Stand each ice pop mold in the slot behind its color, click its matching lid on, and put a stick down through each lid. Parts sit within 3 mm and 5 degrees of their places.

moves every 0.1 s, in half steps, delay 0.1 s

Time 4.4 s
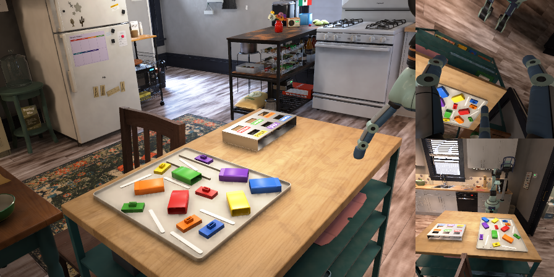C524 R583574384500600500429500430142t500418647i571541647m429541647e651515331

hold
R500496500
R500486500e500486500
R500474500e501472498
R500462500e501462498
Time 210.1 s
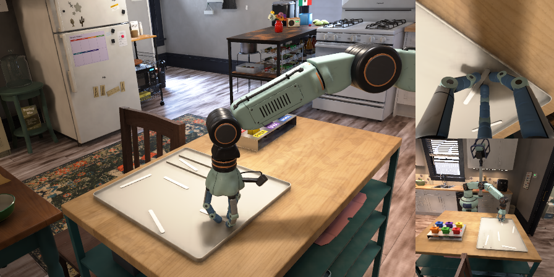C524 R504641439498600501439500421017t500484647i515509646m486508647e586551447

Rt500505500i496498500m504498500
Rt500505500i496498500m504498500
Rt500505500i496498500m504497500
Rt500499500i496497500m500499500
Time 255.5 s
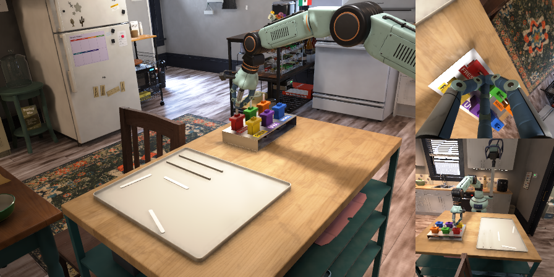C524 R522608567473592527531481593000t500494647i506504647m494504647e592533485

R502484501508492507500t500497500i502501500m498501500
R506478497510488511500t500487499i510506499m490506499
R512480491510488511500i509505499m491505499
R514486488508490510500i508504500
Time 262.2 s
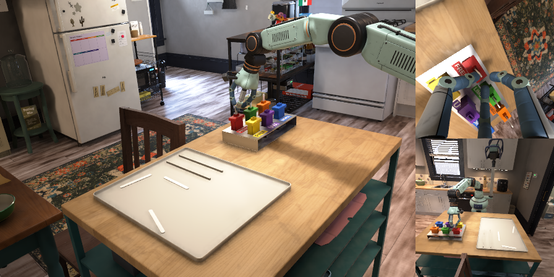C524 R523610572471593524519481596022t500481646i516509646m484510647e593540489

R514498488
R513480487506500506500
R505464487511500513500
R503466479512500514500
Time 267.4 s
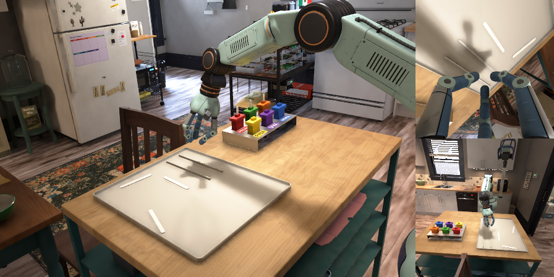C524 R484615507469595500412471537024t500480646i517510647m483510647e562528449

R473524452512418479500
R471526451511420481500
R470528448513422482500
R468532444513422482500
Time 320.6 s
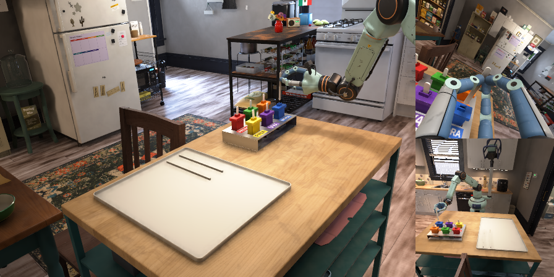C524 R568593590421499561561499579000t500490645i506505644m496505645e628524502

R496518502
R499512502
R500510500
R500510500
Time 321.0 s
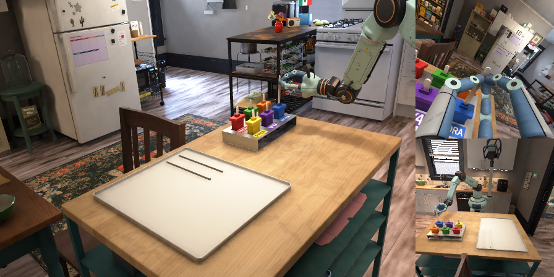C524 R568596591421500562562500579000t500490645i506505644m496505645e627526503

R500510500
R500510500
R500510500
R500508500m529481470
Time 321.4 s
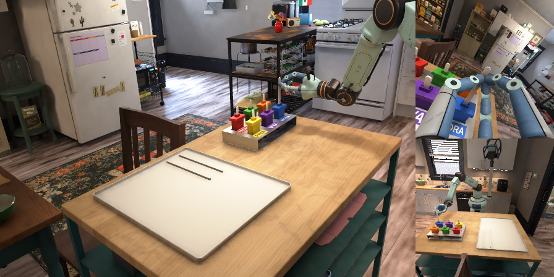C524 R568598591421500562562499579000t500490645i506505643m496505644e627527504

hold
hold
R501516498
R501530498
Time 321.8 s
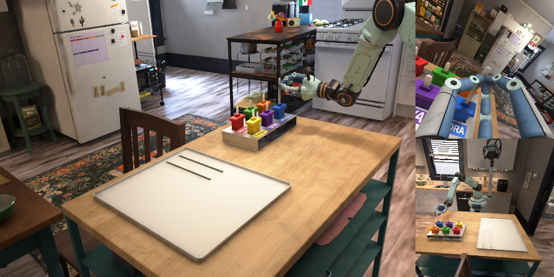C524 R568599591421500562562499579000t500490645i506505643m496505644e627528504

R500540500498500499500
R500544500
R500542500
R500536500
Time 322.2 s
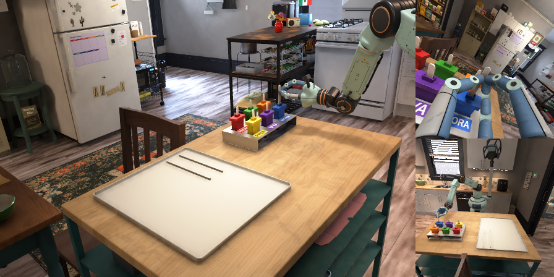C524 R568606590421500562562500579000t500490645i506505643m496505644e626533506

R500522500
Ri472482473
Rt500518488i480487483m520486481
Rt500501497i498497497m501497496
Rt500489501i512506503m486506502
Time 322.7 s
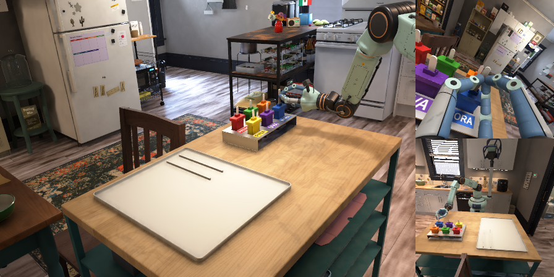C524 R568610591421500562562500579000t500490645i506505643m496505644e626536508

Rt500487502i514507504m484507503
Rt500487503i512507504
Rt500495501
hold
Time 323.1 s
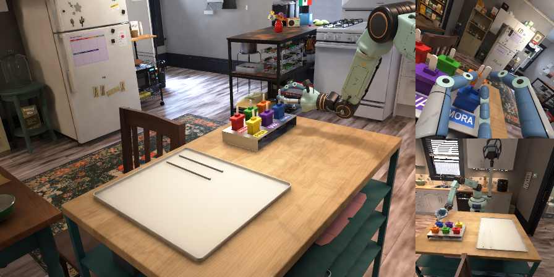C524 R568610591421500562562500579028t500476647i518510647m482510646e626536508

R501496498i501501500m499501500
R510470492499500497500
R515446486497498489500
R510450487491492464500
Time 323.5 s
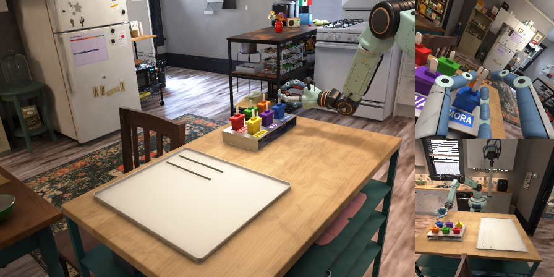C524 R569606590421502562562499579030t500477646i520511647m480511647e627533507

R501468494485486442500
R498478499481484433500
R500484500481486433500t500505500i495497500m504497500
R500486500487490444500
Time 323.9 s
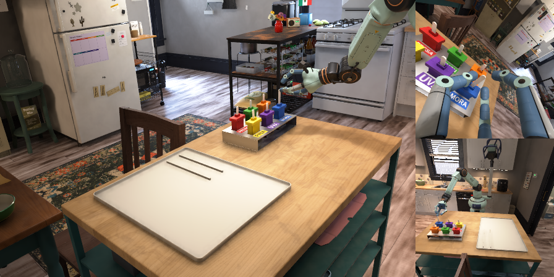C524 R569600588424540551550485585030t500477646i520512647m480512647e630515497

R499488502489490452500t500505500m504498500
R496492502489492459500t500503499i495497498m505497498
R496492502490492462500t500509496i488493494m512493494
R494492499491492464500t500501500i501500500m501500500
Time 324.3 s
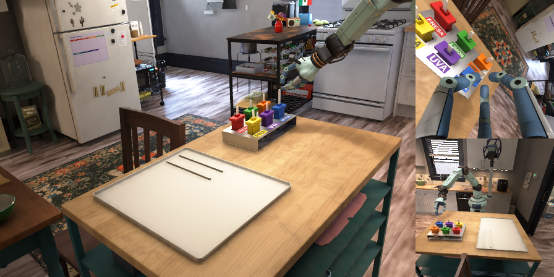C524 R569598588440568542537477590017t500483646i514508646m485508646e628509492

R497494498491494467500
R496494500492494470500t500496502
R496494500493496473500t500498501i503502501
R498496499495498481500
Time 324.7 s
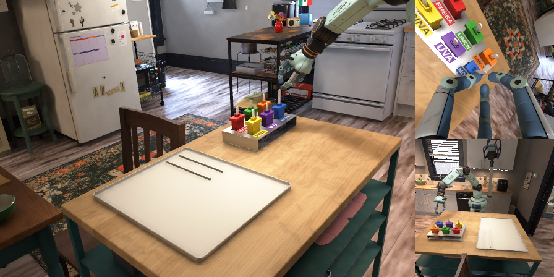C524 R569597588455582536527474593017t500483646i515508646m486508646e624510491

R500498500497498489500
hold
Rm499500500
hold
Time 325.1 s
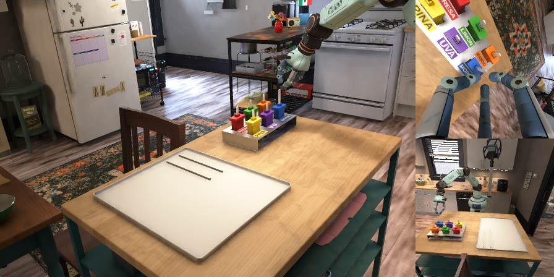C524 R569597588461586534524474594019t500483646i515509646m485509646e622512491

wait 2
R492502505494506494500t500505500i496498500m504498500
R485504510488510488500
R482506510486512485500t500505500i496498500
R485508510488512486500t500505500i496497500m504498500
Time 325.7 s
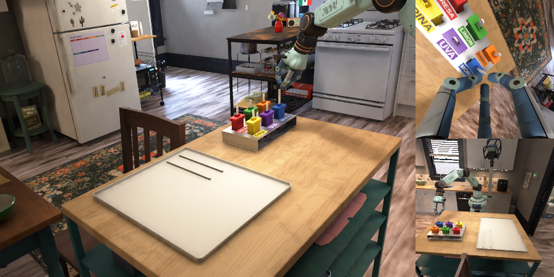C524 R567597589468590530527478594012t500487647i512507646m488507646e620515493

R490512508492508490500t500505500i496497500m504498500
R495514504t500505500i496497500m504498500
R499514502500502500500t500505500i496498500m504497500
R500512500t500504500i495498500m504497500
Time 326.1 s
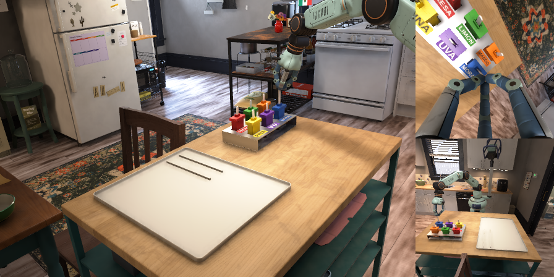C524 R565600590474593527530481593002t500492647i508505647m492505647e617522497

R500514500500500500500i495497500m505497500
R500516500500498500500t500507496i492495495m508495495
R502524501
R502528501500498500500
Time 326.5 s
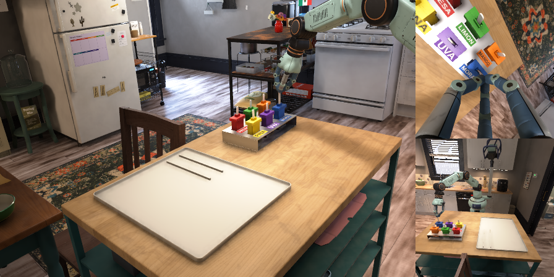C524 R565602590474593527530481593000t500494647i506504647m493504647e616523497

R500530500498496499500
R500530500
R500528500
R500522500
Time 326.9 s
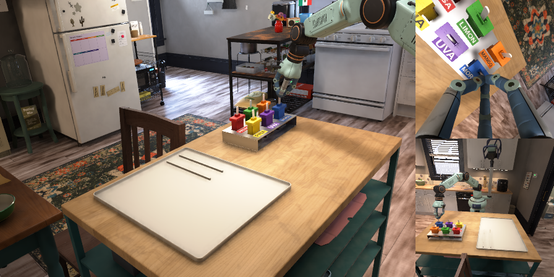C524 R565608590474593526529481594000t500494646i506504646m493504647e616525498

R500514500
R500512500
R500506500
R500500500500500500500t500504498i495497498m505496497
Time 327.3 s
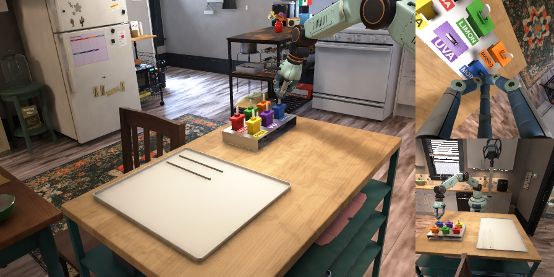C524 R565608590474593527529481594000t500495646i506504646m493505647e616525498

R500490500504496505500t500501499i498499499m502499499
R503482499507494509500t500499500i501500500m499501500
R508478495508494510500t500488500i510505500m490505500
R511480490510494511500t500488500i509505500
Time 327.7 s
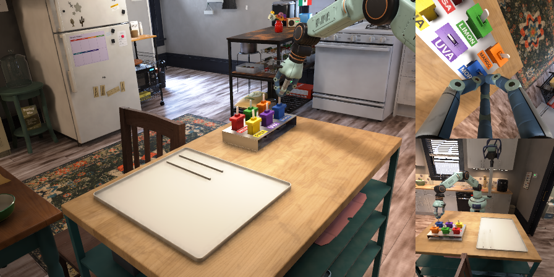C524 R566606590469591529527479594001t500493647i508505647m492505647e617522497

R513486489510494511500
R515492490507494509500
R511496493504496505500
R505498496
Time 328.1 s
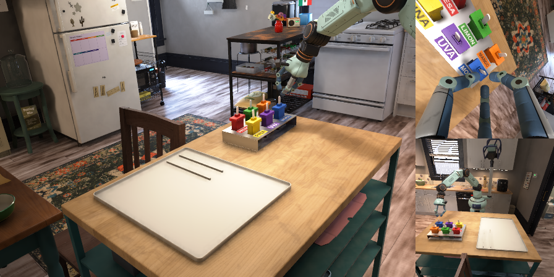C524 R568603588462586533524475594021t500481647i516509647m484510647e621515494

R501498498
hold
hold
R489516507492498490500
R480532514482498480500
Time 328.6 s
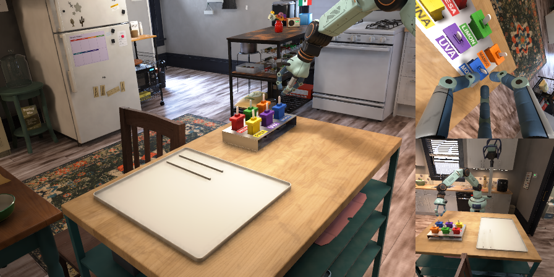C524 R569603588462586533524474594022t500481647i516509647m483510647e622514493

R483544513485500482500
R494544506493502489500
R505526496
R512508491
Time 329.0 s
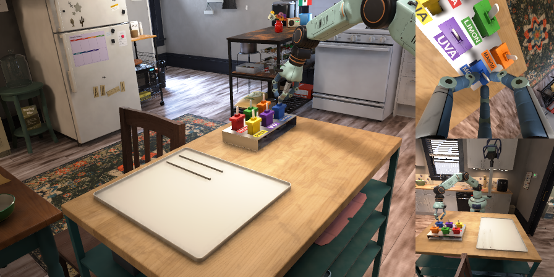C524 R566611590472593525521481596022t500481647i516509647m483510647e617526499

R513500489
R509500493
R504500498
hold
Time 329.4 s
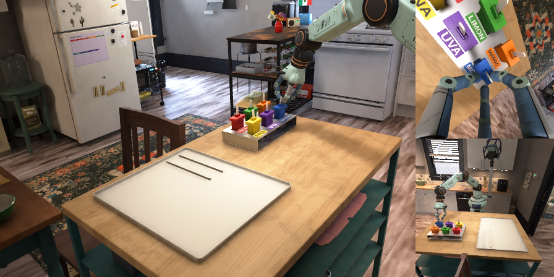C524 R568612588472593525521481596023t500481647i518510647m483510647e618524498

R495500504
R486498508i498499499
R479490497
R474482485
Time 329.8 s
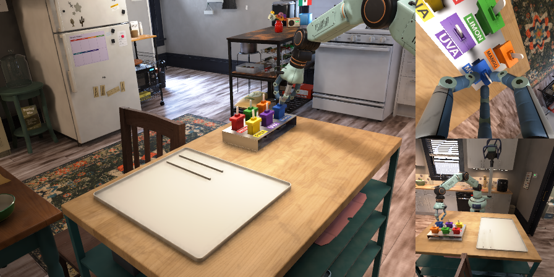C524 R566612589472593525521481596022t500481647i517510647m483510647e617525498

R477484491
R481494505
R487502511
R490502508
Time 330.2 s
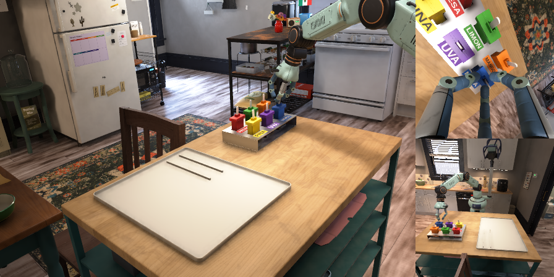C524 R562609588472593525521481596022t500481647i516509646m483510647e615525497

R495500504
R500500500
R509500493
R513496489501500503500
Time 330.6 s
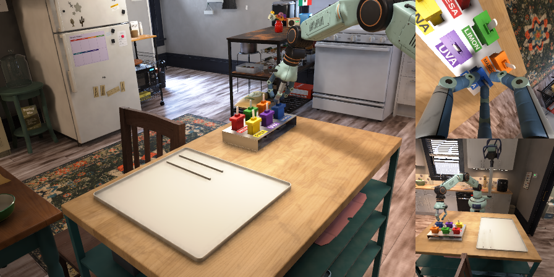C524 R561610588472593525521481596022t500481647i516509646m483510647e614527498

R514480492505500508500
R514464496511500513500
R522468499512500514500
R530480501512500512500
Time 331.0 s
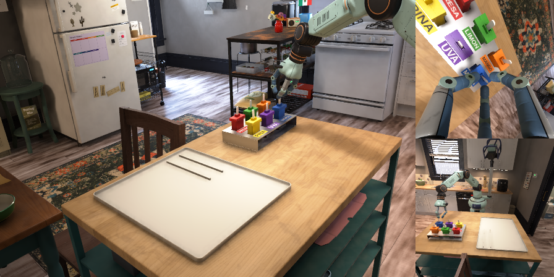C524 R564604587466589530523477595022t500481647i516509646m483510647e617519495

R526492504507500509500
R515496502502500504500
hold
hold
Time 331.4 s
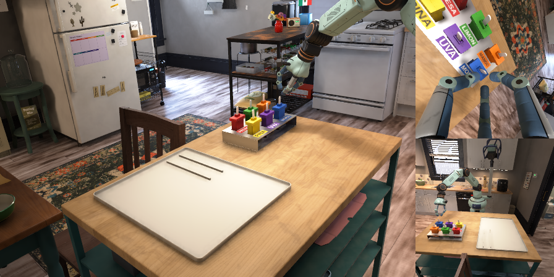C524 R569602587461586534524474594022t500481647i516509646m483510647e622514493

hold
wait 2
R513480489
R525458478
R534444469
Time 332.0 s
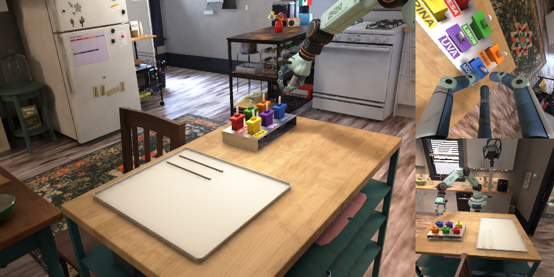C524 R570600586461586534524474594022t500481647i516509646m483510647e622512492

R539446465t500494500i505503500m495503500
R534454469t500482500i516509500m485509500
R526466476t500471500i526515500m475514500
R518478485t500472500i525515500m475514500
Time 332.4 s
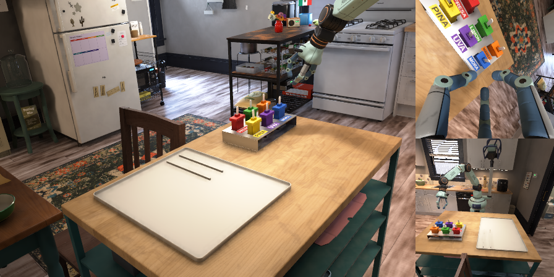C524 R578589579461586534524474593041t500470647i524514647m475514647e627502484

R510488492500500500500
R504494498
hold
hold
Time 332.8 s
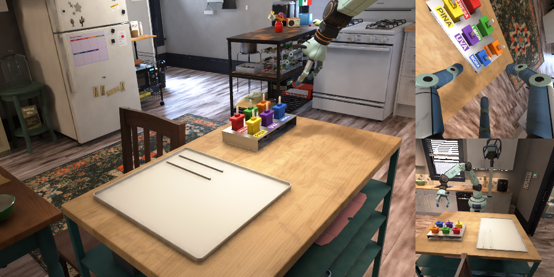C524 R580586577461586534524474593088t500447647i545526646m455526647e629499481

Ri501500500
hold
hold
hold
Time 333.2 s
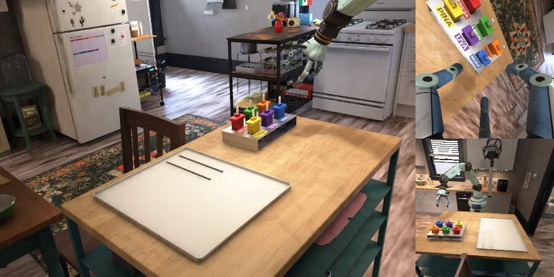C524 R580586577461586534524474594089t500447647i545526646m454526647e629499481

hold
hold
hold
hold
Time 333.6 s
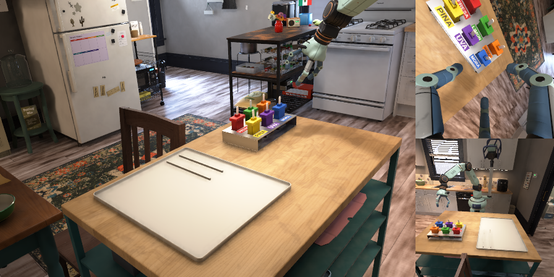C524 R580586577461586534524474594089t500447647i546526646m454526647e629499481

done
